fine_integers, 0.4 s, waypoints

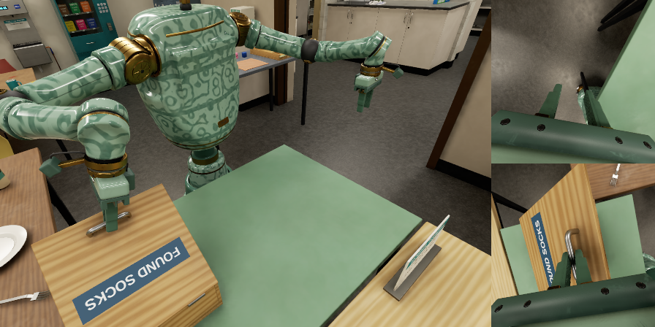R 339 -547 253, -6 -30 -95, -96 26 -2, 10. L 564 325 212, 0 1 -100, -15 -99 -1, 40. Base. Camera 803 -645 645, -53 61 -59, 79 61 -7
33888,-54651,25252,17536,-23003,2922,978,56426,32529,21171,-31264,2342,65,3995,0,0,0

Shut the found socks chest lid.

28814,-53835,17673,17531,-22805,2887,0,56299,32513,21225,-31251,2342,38,3995,-4,-1,-6
